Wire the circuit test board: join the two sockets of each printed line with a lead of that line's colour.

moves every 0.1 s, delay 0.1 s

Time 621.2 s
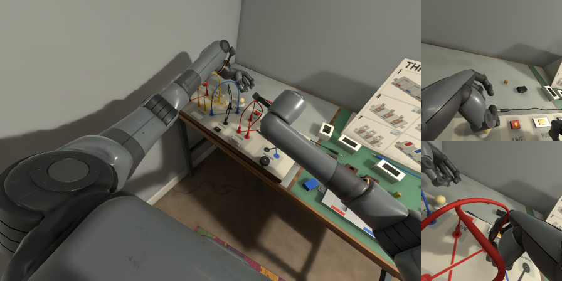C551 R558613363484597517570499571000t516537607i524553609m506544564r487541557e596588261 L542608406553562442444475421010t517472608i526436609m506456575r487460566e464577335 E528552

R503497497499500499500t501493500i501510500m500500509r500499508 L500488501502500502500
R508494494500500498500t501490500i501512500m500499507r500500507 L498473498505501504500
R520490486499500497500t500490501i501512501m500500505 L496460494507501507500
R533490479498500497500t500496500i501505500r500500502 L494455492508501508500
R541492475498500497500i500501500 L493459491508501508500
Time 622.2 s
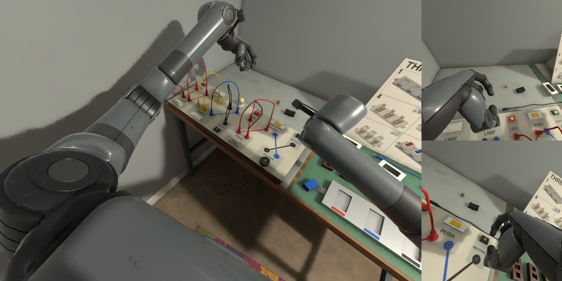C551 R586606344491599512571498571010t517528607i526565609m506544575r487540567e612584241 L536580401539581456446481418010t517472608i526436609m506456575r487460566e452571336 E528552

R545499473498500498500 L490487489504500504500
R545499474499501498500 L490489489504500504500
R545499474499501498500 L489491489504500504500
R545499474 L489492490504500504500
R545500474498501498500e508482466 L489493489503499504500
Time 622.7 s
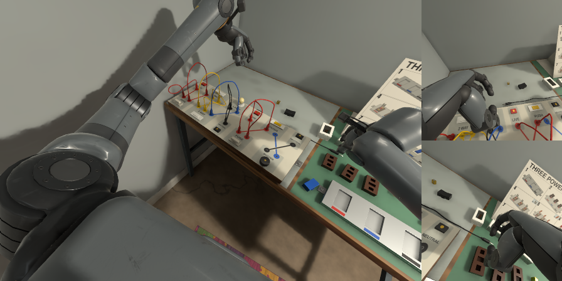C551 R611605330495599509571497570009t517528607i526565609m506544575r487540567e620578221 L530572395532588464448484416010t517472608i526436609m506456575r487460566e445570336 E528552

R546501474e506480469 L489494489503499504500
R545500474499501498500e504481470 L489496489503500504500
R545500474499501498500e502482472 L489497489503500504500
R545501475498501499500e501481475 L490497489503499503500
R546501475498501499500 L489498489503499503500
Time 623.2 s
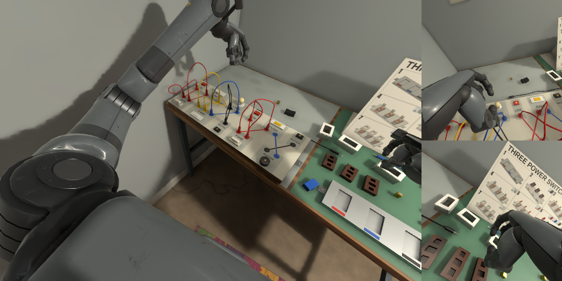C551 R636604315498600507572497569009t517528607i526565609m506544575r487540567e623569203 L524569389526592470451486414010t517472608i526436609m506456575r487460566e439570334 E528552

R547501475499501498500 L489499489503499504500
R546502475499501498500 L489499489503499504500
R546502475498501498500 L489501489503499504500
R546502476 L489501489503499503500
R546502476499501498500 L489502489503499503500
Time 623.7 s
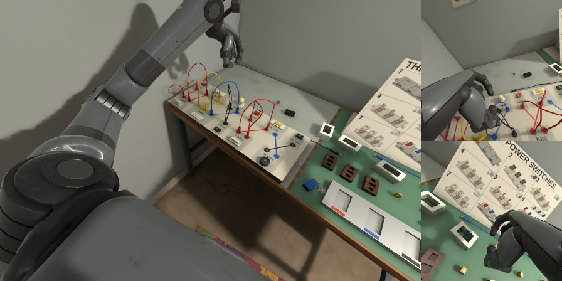C551 R662605302501600504573497568009t517528607i526565609m506544575r487540567e622560194 L518568384520595477454488412010t517472608i526436609m506456575r487460566e432570333 E528552

R546503476498501498500 L489502489503499504500
R546503476498501498500 L489502489502499504500
R546504477498501498500 L489503489502498504500
R546504478498502498500e502499507 L489504490503498505500
R546503478498502498500 L490504490503498505500
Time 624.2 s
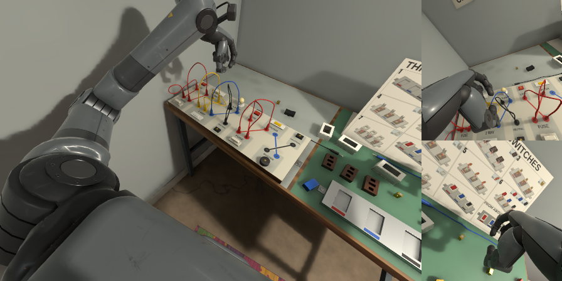C551 R688606289504600501574497567009t517528607i526565609m506544575r487540567e622559193 L511568378514597482457490410010t517472608i526436609m506456575r487460566e426570330 E528552

R546503478498502498500 L490505490503498504500
R546505478498502498500 L490505490503497505500
R547507479497502497500 L491505492503497506500
R545508480497502497500 L493505493503497506500
R536510485496503497500 L495504496502497505500
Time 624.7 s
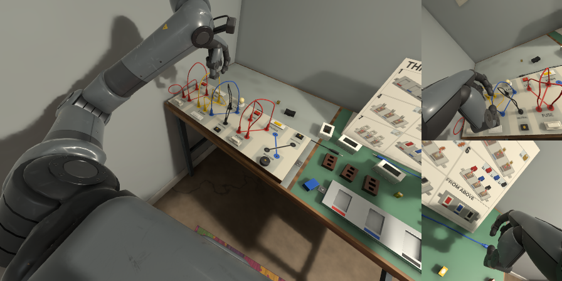C551 R714607276507600497577497564009t517528607i526565609m506544575r487540567e624562203 L506570373506599489462492408010t517472608i526436609m506456575r487460566e421569328 E528552

R526510490495503496500 L498502498501498504500
R514506495
L499501500
R500501499499501499500
hold
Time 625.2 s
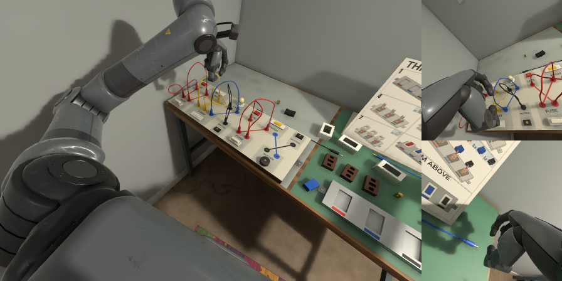C551 R727611271511599491579497562009t517528607i526565609m506544575r487540567e625564215 L504571371500600492465492406010t517472608i526436609m506456575r487460566e421568328 E528552

hold
hold
hold
hold
L500502499
hold
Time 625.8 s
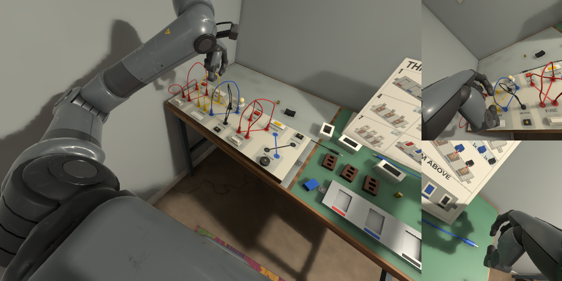C551 R727611271511599490579497561009t517528607i526565609m506544575r487540567e625564215 L504571372500600492465492407010t517472608i526436609m506456575r487460566e421568328 E528552

hold
hold
R497506504497501495500
R494512508493501491500
R492517509491501489500
R492519510491502489500
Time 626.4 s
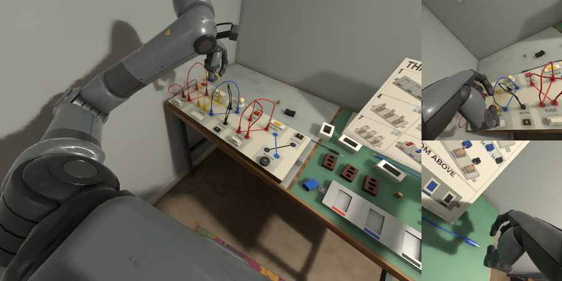C551 R726613272518597485579495561009t517528607i526565609m506544575r487540567e625566213 L504571371500600492465492407010t517472608i526436609m506456575r487460566e421568328 E528552

R493520508491502489500
R495519506492501489500
R497517503 L500501500
R499514500499500498500
R500511499
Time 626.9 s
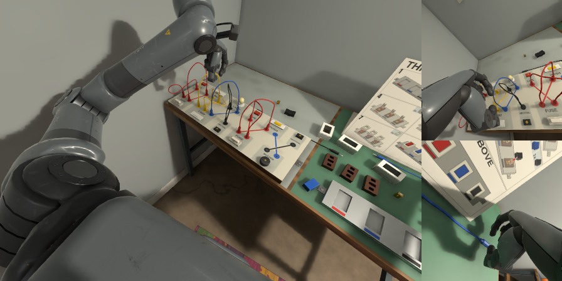C551 R723622276534590471580489560009t517528607i526565609m506544575r487540567e623572212 L504571371500600492465492407010t517472608i526436609m506456575r487460566e421568328 E528552

R500509500
R500505500
hold
R500502500t500501500i500498500m500500499
Rt501504499i500496499m500500497r500500497
Rt501506498i500494498
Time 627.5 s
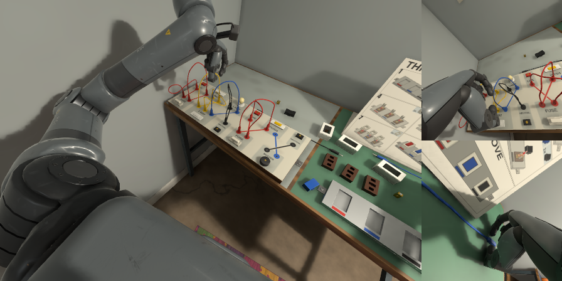C551 R723625275534589471580489559009t517528607i526565608m506544575r487540567e623573213 L504571371500600492465492407010t517472608i526436609m506456575r487460566e421568328 E528552

Rt501510496i499491496m500500497r500500497
R501501500t500507498i499494498m500500497r500500497
R501500500t500506498i499495498m500500497r500500497
Rt500501500i500498500m500500497r500500497
Rt501503500i500496499m500500497r500500497
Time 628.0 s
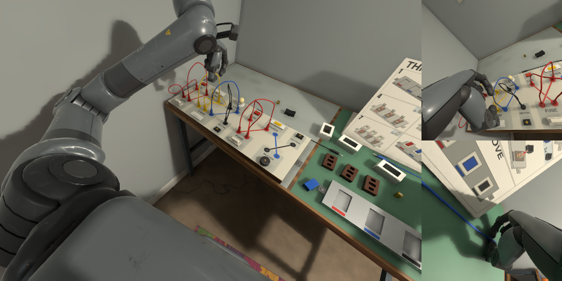C551 R723626276534589471580489560000t518536605i525558607m506544570r487540562e622573213 L504571371500600492465492407010t517472608i526436609m506456575r487460566e421568328 E528552

Ri500495499m500500497
Rt501504499m500500497r500501498
Rt501505499i500494498m500500497r500501498
Rt501506498m500501498
Rr500501499
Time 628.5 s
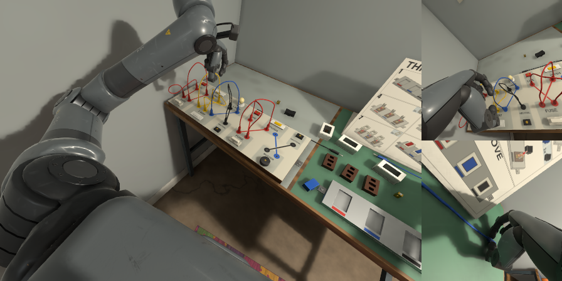C551 R723625276534589471580489560000t518536606i525557608m506544565r487541558e623573213 L504571371500600492465492407010t517472608i526436609m506456575r487460566e421568328 E528552

Ri500494497m500501499
Rr500501499
R500500500
R496491504501499498500
R491479508503498496500
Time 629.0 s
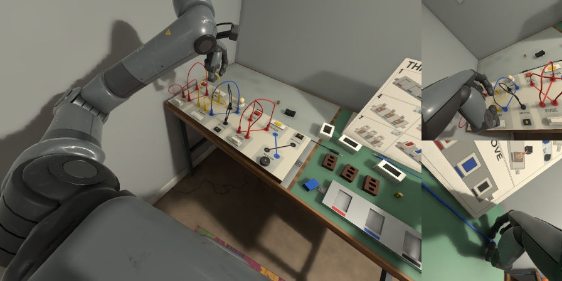C551 R723625276534589471580489560000t518536607i525557609m506545563r486543556e623573213 L504571371500600492465492407010t517472608i526436609m506456575r487460566e421568328 E528552

R484468511504497494500e503483476
R480463513504496493500
R477462515504496493500t501507498i499492496
R476462516504497494500t501509497i499491495
R475463517503497494500t502510496i499490494
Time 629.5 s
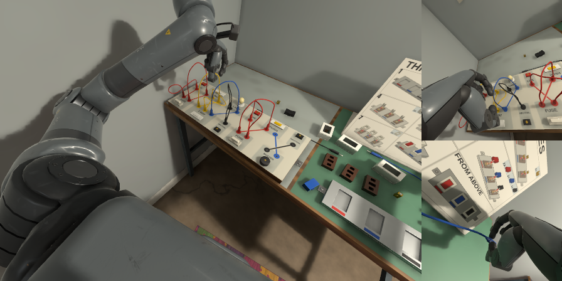C551 R714608282545587479574476563000t517536607i525557609m506545563r486543556e623566202 L504571371500600492465492407010t517472608i526436609m506456575r487460566e421568328 E528552

R475464517502497494500t502512494i499489492
R474465518502497495500t503513493i499487491
R473466520501498495500t503512494i499488492
R472468522500498496500t502507496i499492495
R473469523500498496500t502506497i499493496e503491509
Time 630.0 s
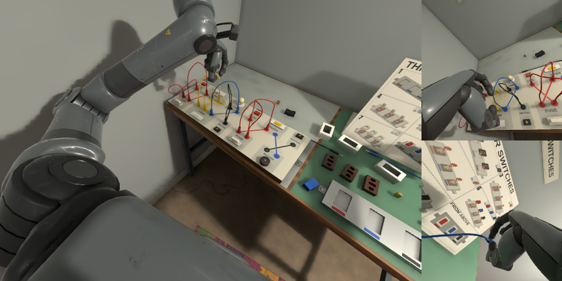C551 R700588292556582486567465565000t517536607i525557609m506545563r486543556e624560198 L504571371500600492465492407010t517472608i526436609m506456575r487460566e421568328 E528552

R472471524500498496500
R472472524499498496500
R471473526498498497500
R472474528498499497500
R472475530497499497500
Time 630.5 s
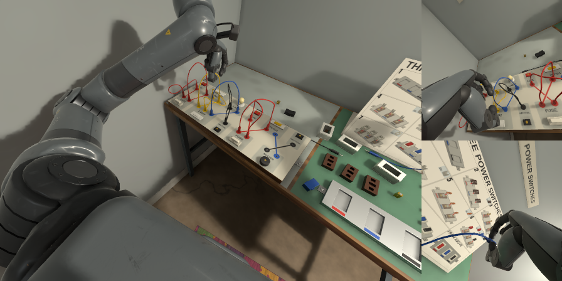C551 R685571305562577487562461568000t517536607i525557609m506545563r486543556e625559206 L504571371500600492465492407010t517472608i526436609m506456575r487460566e421568328 E528552

R473475530496498498500
R473475530496498498500
R473475530495499498500
R474474530494499499500
R475473528493499500500e493486540
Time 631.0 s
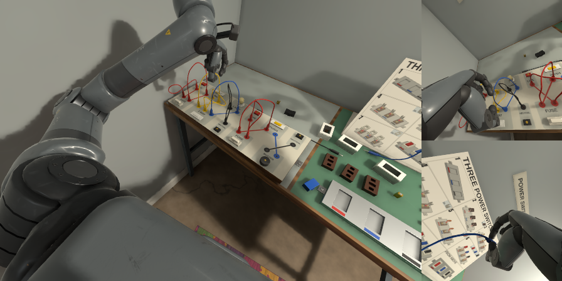C551 R670556321566573483559464572000t517536607i525557609m506545563r486543556e625559225 L504571371500600492465492407010t517472608i526436609m506456575r487460566e421568328 E528552

R479476522494499500500e493484533
R484479515495499500500e494485525
R492482507
R498482502
R501482499500500500500
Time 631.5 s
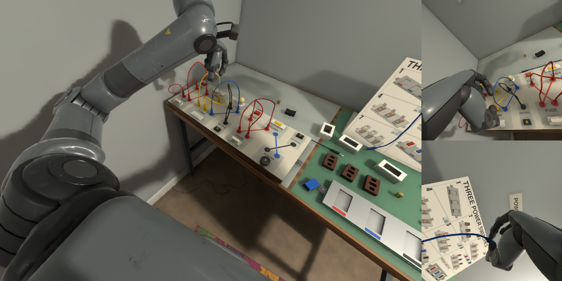C551 R660542331567571477557471577000t517536607i525557609m506545563r486543556e622552241 L504570371500600492465492407010t517472608i526436609m506456575r487460566e421568328 E528552

R500481499
R500479499
R500477499
R500476500
R500477500
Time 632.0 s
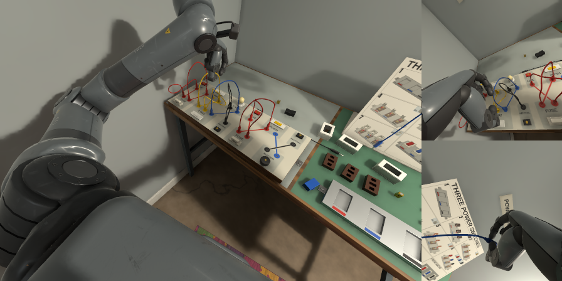C551 R660531331567571477557471577000t517536607i525557609m506545563r486543556e621547244 L504570371500600492465492407010t517472608i526436609m506456575r487460566e421568328 E528552

R500481499
R500486499
R500493500
hold
R500501500
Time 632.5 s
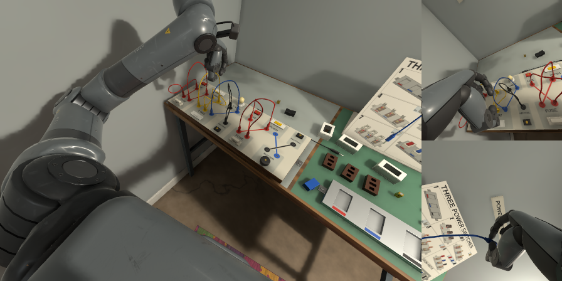C551 R660521331567571477558471577000t517536607i525557609m506545563r486543556e619542247 L504570371500600492465492407010t517472608i526436609m506456575r487460566e421568328 E528552

hold
hold
R495500503500497501500 L505501502501500501500
R489499507499495502500 L512502504503501502500
R483498511499495502500 L517503506503501502500
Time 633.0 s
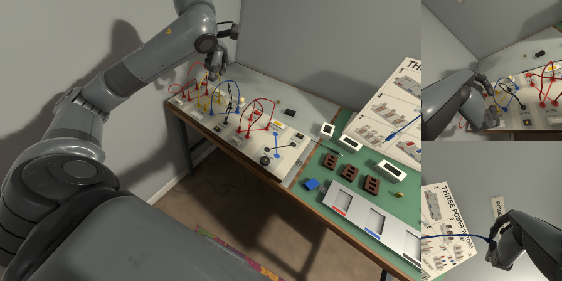C551 R659521331567571478556472578000t517536607i525557609m506545563r486543556e619542247 L505570372500600492465492406010t517472608i526436609m506456575r487460566e422567328 E528552

R478497514499495502500t503506497i500493495 L519504508503501502500
R475496516500496502500e493492512 L520504508
R473497517500496502500 L521504507502500501500
R469497518500497502500 L520504507503500502500
R465496521500497503500 L520504507
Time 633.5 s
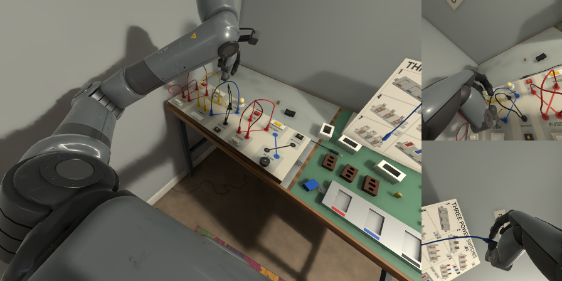C551 R647520339566573483550474583000t518536607i525557608m506545563r486543556e616541253 L516573376496600497464495407010t517472608i526436609m506456575r487460566e431567333 E528552

R460495524500497503500 L520504507502500501500
R456496525500497502500 L519504507503500501500
R454496525500497502500 L519504506503500501500
R453496524500497503500 L519504505503500501500
R454497523501497503500e475487520 L518504505503500501500
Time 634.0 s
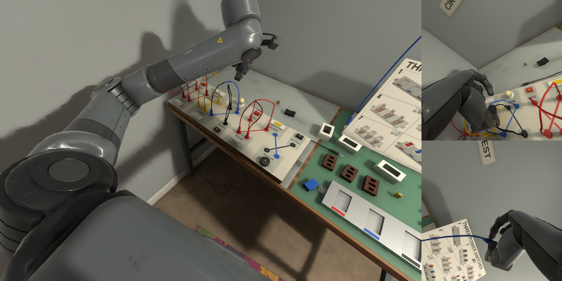C551 R625517352563576486546477585000t518535607i525557608m506545563r486543556e605537267 L526574380493600501464498407010t517472608i526436609m506456575r487460566e441566336 E528552

R454498524501496503500 L518504505504500502500
R454498523501496504500 L518504505504500502500
R453499521501496505500 L517503504505499502500
R458500518501496505500 L511503503505499502500
R465501515501496506500 L506502502504499502500
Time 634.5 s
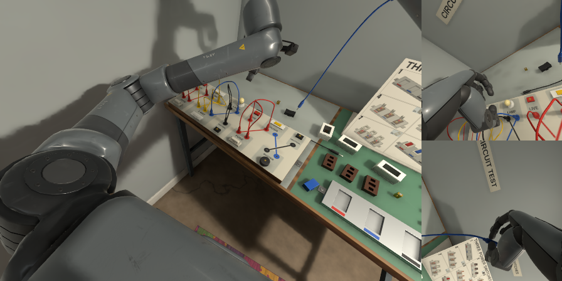C551 R599516365558581491542479588000t518535608i525557608m506545563r486543556e589532278 L536576383489599508465504406010t517472608i526436609m506456575r487460566e451565338 E528552

R472501512
R477500510501499501500 L501501499501500500500
R479501508
R481501507
R485501505
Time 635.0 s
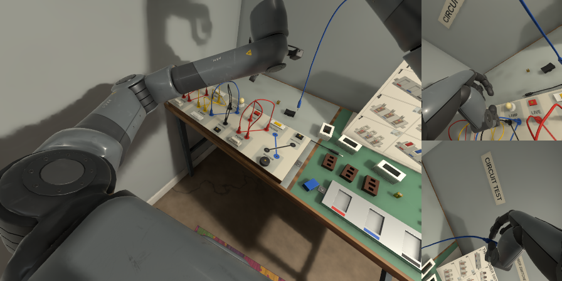C551 R583516372554584494540481590000t518535608i525557608m506545563r486543556e578529283 L538576384487598512465507406010t517472608i526436609m506456575r487460566e452564338 E528552

R490501503
R496501501
hold
R500501500
hold
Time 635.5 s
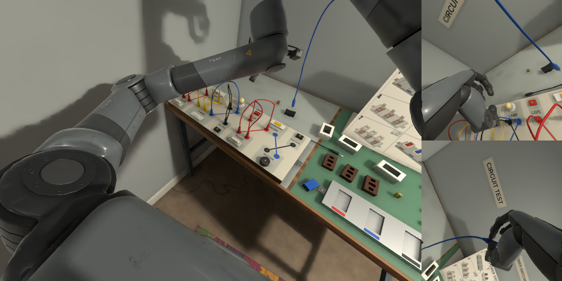C551 R578516374554584494540480589000t518535608i525557608m506545563r486543556e574528284 L538576384487598512465507406010t517472608i526436609m506456575r487460566e452564338 E528552

hold
hold
hold
B506500504
B517500512
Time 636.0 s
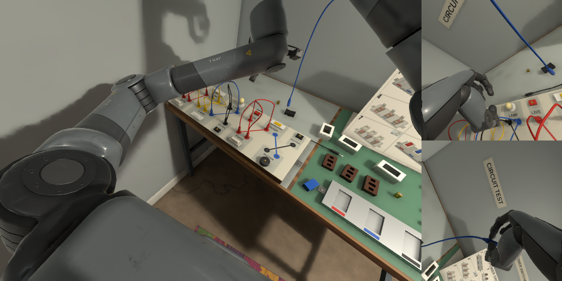C551 R578516374554584494540480590000t518535608i525557608m506545563r486543556e574528284 L538576384487598512465507406010t517472608i526436609m506456575r487460566e452564338 E528552

B530501522
L500504505 B541501530
R500505506 B549502535
B553502538
B555502539
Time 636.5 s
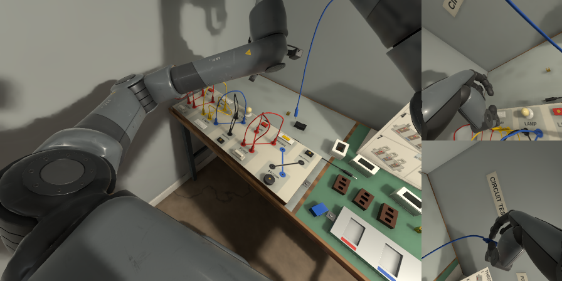C551 R578516374554584494540480590000t518535608i525557608m506545563r486543556e574528284 L538576384487598512465507406010t517472608i526436609m506456575r487460566e452564338 E528552

B554502537
R495499499 B549501534
B541501530
B530501525
B519501515
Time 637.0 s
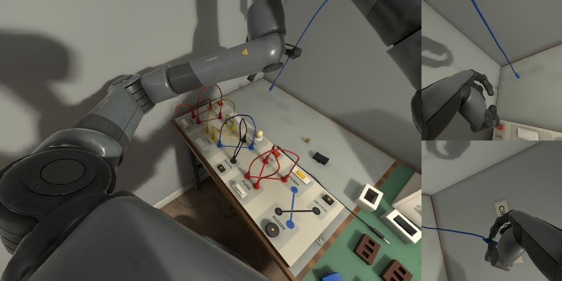C552 R576517371554584493540482590000t518535608i525557608m506545563r486543556e571527276 L535578380487599510466505406010t517472608i526436609m506456575r487460566e447563331 E528552

R502494477t501508497i499493496 L501493482
R497495479t501509496i499492495 L499493484
R482495482501497499500t501507497i500494496
Ri499493496
R464494496502490497500t501508496
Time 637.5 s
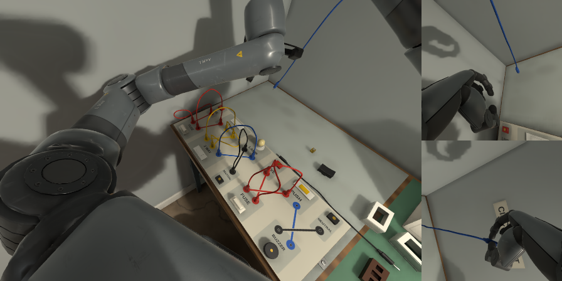C553 R580517364551585489547483587000t518535608i525557608m506545563r486543556e572528272 L532576374487598512466507406010t517472608i526436609m506456575r487460566e441564328 E528552

R474499504t501507497
R502508513
R519516517497502502500t501508496 L509512513
Rt501507497
R500499496
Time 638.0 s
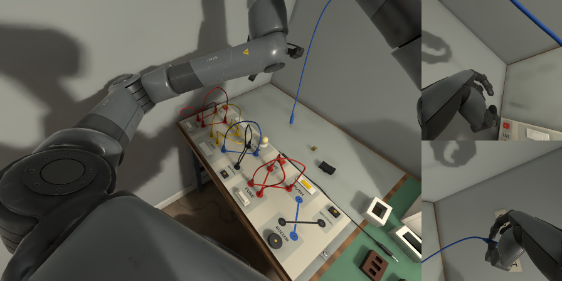C552 R576516370554584494540481590000t518535608i525557608m506545563r486543556e573527279 L536576380487598511465506406010t517472608i526436609m506456575r487460566e449563334 E528552

R498501497500500500500 L496497494 B500500500
R500503499
L500501500
R502505502
hold
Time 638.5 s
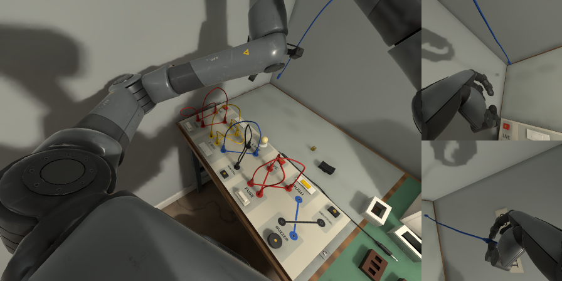C552 R577516372554584493540482590000t518535608i525557608m506545563r486543556e572527281 L536575381487598512465507406010t517472608i526436609m506456575r487460566e450564335 E528552

hold
hold
hold
hold
hold
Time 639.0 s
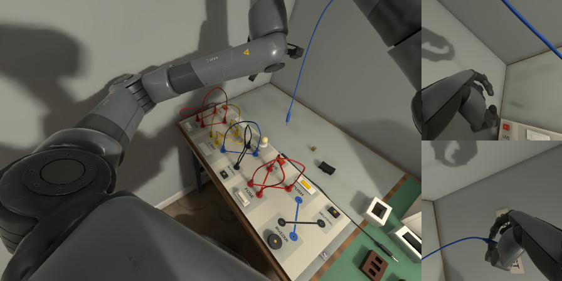C552 R577517372554584493540482590000t518535608i525557608m506545563r486543556e572527281 L536576381487598512465507406010t517472608i526436609m506456575r487460566e449563335 E528552

hold
hold
hold
hold
hold
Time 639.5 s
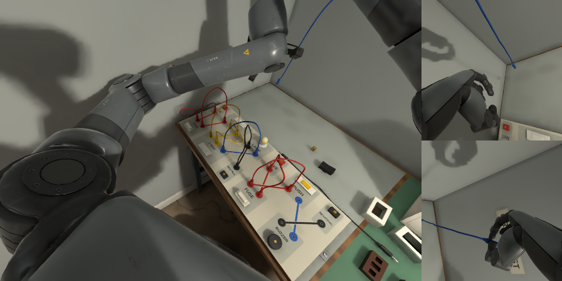C552 R577517372554584493540482590000t518535608i525557608m506545563r486543556e572527280 L536576381487598512465507406010t517472608i526436609m506456575r487460566e449563335 E528552

hold
hold
hold
hold
hold
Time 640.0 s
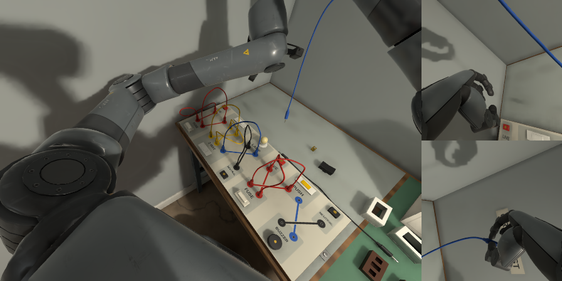C552 R577517372554584493540482590000t518535608i525557608m506545563r486543556e572527280 L536576381487598512465507406010t517472608i526436609m506456575r487460566e449563335 E528552

hold
hold
hold
hold
hold
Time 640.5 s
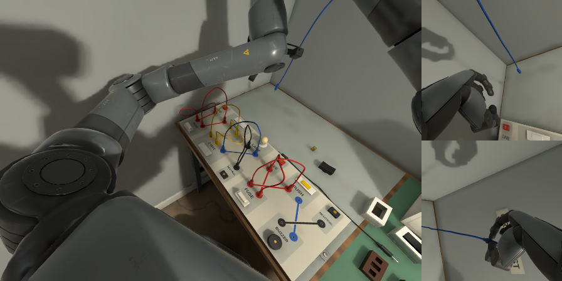C552 R577517372554584493540482590000t518535608i525557608m506545563r486543556e572527280 L536576381487598512465507406010t517472608i526436609m506456575r487460566e449563334 E528552

hold
hold
hold
hold
hold
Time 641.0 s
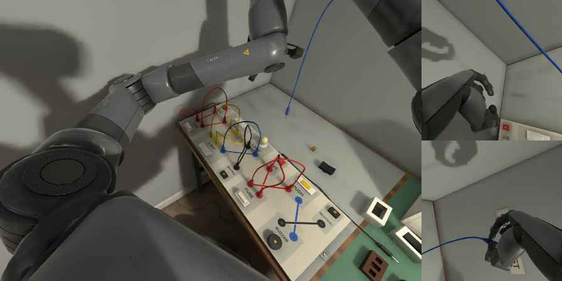C552 R577517372554584493540482590000t518535608i525557608m506545563r486543556e572527280 L536576381487598512465507406010t517472608i526436609m506456575r487460566e449563334 E528552

hold
hold
hold
hold
hold
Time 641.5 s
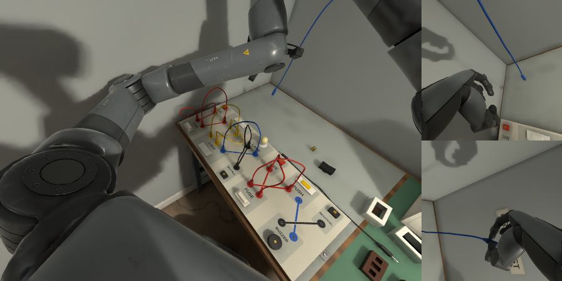C552 R577517372554584493540482590000t518535608i525557608m506545563r486543556e572527280 L536576381487598512465507406010t517472608i526436609m506456575r487460566e449563334 E528552

hold
hold
hold
hold
hold
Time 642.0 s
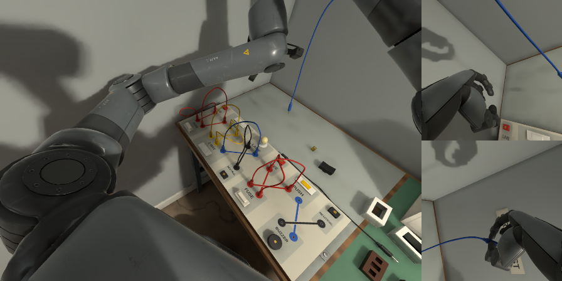C552 R577517372554584493540482590000t518535608i525557608m506545563r486543556e572527280 L536576381487598512465507406010t517472608i526436609m506456575r487460566e449563334 E528552

hold
hold
hold
hold
hold
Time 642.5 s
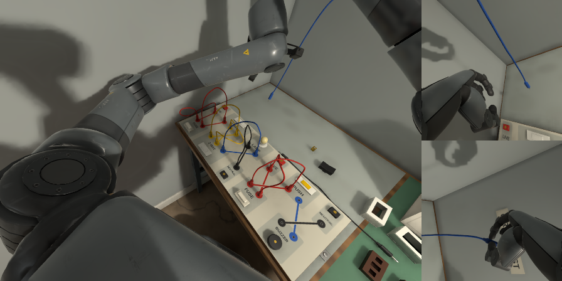C552 R577517372554584493540482590000t518535608i525557608m506545563r486543556e572527280 L536576381487598512465507406010t517472608i526436609m506456575r487460566e449563334 E528552

hold
hold
hold
R500501498
hold
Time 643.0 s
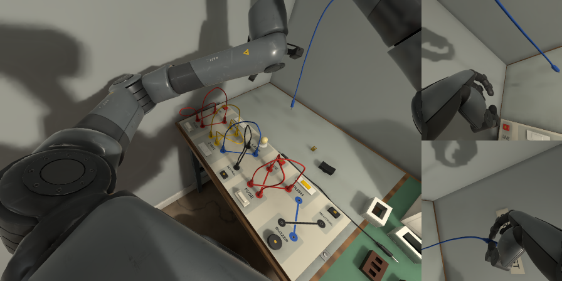C552 R577517372554584493540482590000t518535608i525557608m506545563r486543556e572527280 L536576381487598512465507406010t517472608i526436609m506456575r487460566e449563334 E528552

R499501497501499500500 L499501499
R498501497504498500500 L497501499499501499500
R497503495507497500500 L496502500499502497500
R494505490509494500500 L499505500498503496500
R492508485510492500500 L505508499497504495500
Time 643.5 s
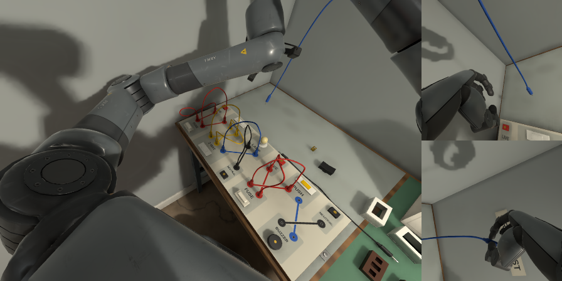C552 R577517372554584499538477590000t518535608i525557608m506545563r486543556e576530280 L536576381489599511464506407010t517472608i526436609m506456575r487460566e448564334 E528552

R494509484509490499500t501508496 L519510496497506495500
R495510485506489497500t501510495i499492495 L528510495496508495500
R496510488504490497500t501511494i499491494 L523506496497507496500
R495509490502492498500t501509495i499492495 L512503497498504497500
R493508490t501507497i500494497 L503502498499502498500
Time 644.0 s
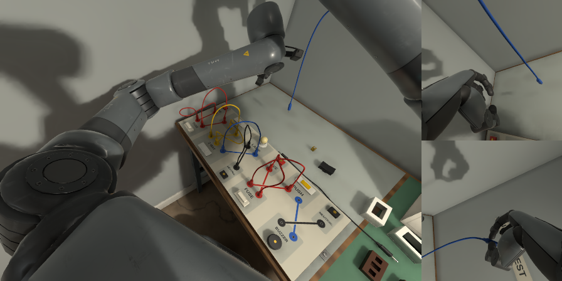C552 R574522366555581521520463591000t518536608i525557608m506545563r486543556e590542274 L545581380498600505454504411010t517472608i526436609m506456575r487460566e451567334 E528552

R492507489
R494507488500500500500
R496510490
R499519493499502500500 L500500498
R500527495498503501500
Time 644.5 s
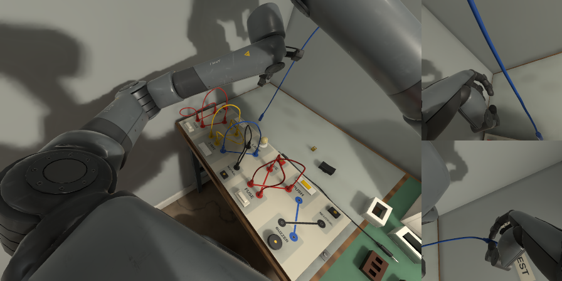C552 R571526361555580524516462591000t518536608i525557609m506545563r486543556e593547272 L547581380500600504453504412010t517472608i526436609m506456575r487460566e451568334 E528552

R501525496498503501500e504511496
R504519494499503501500
R510512491499503501500
R514508488499503501500
R516507487499503501500
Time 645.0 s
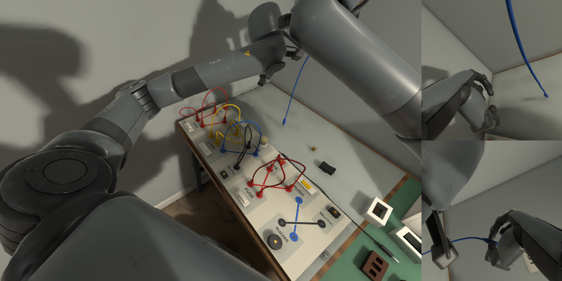C552 R574537358555582519522465591000t518536608i525557609m506545563r486543556e596553270 L547581380500600504453504412010t517472608i526436609m506456575r487460566e452568334 E528552

R517509487499503501500
R519511486498503501500
R520514484498504501500
R523516482498504501500
R526519480498505501500
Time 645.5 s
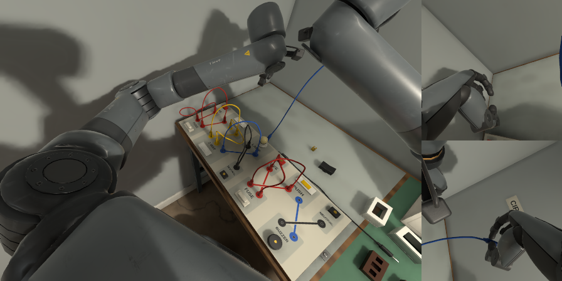C552 R584543351554583514528467590000t518536608i525557609m506545563r486543556e602558264 L547581380500600504453504412010t517472608i526436609m506456575r487460566e451568334 E528552

R529523479498506502500
R530526478498506502500e515515475
R530528477498506501500e515514473
R530529478498506501500
R530530478497506502500
